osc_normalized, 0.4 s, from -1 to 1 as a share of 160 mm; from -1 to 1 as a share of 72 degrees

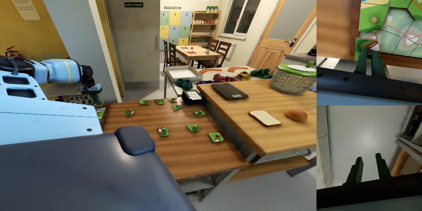R 385 -365 241, 0 0 -100, 0 100 0, 30. L 150 804 90, 0 1 -100, -87 49 0, 11. Base. Head 56 38. Camera 166 71 514, 45 65 -61, 83 -56 0

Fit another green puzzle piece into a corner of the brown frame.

[0.000, 0.000, 0.000, 0.000, 0.000, 0.000, 0.46, 0.012, -0.009, -0.164, -0.004, -0.006, 0.000, 0.99, 0.000, 0.000, 0.000, 0.000, 0.000]
